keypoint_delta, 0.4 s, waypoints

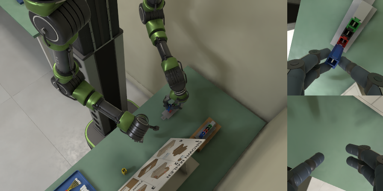R 13 1155 472, 0 100 0, -17 1 -99, 35, tips 0 -27 146, 12 26 147, -12 26 147. L 166 1142 621, -26 97 -1, 90 24 -36, 10, tips 0 13 146, 12 -15 150, -12 -13 147. Base. Camera 2019, 2 86 51, 100 -2 0

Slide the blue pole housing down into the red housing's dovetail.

R500500500501500504499500495t500500499i500500500m500500500 L501505501492497504510502497t500495499i500509497m500500500 B500500500
